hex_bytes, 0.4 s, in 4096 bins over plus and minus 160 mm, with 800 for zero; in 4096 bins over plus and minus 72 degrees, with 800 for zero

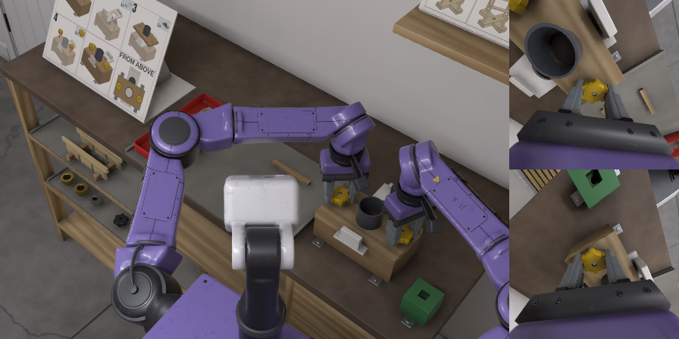R 309 1101 851, 0 100 1, -89 0 -46, 40. L 190 1101 954, 0 100 0, -100 0 -6, 40. Base. Camera 1199, 1 73 68, 100 -1 0

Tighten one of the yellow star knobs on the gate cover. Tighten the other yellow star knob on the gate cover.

800800800800800800AE9804802803800800809AE2800800800
